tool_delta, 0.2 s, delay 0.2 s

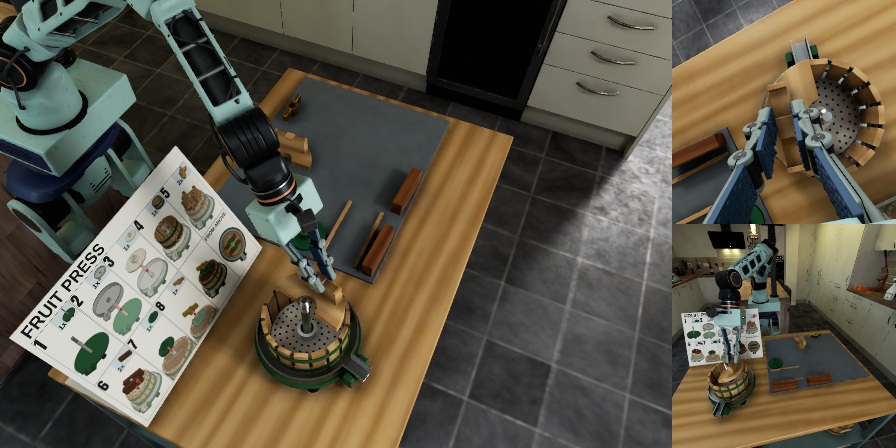R -30 777 430, 33 91 -27, -62 -1 -78, 18. Base. Camera 1867, 0 82 57, 100 0 0

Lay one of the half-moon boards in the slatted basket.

R493499516501499499482 B500500500
